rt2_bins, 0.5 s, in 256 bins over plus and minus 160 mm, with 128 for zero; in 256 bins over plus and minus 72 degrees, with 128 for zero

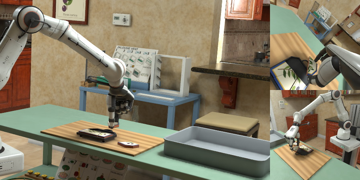R 673 -47 77, 1 0 -100, 82 57 0, 42, tips 21 23 177, 22 109 178, 9 64 89, -15 61 80, -31 60 72. Base. Camera -643 -1550 569, 68 71 -17, 73 -68 6

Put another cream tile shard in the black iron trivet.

0 107 124 127 128 127 197 206 128 128 128 128 128 128 128 128 128 128 128 128 128 128 128 128 128 128
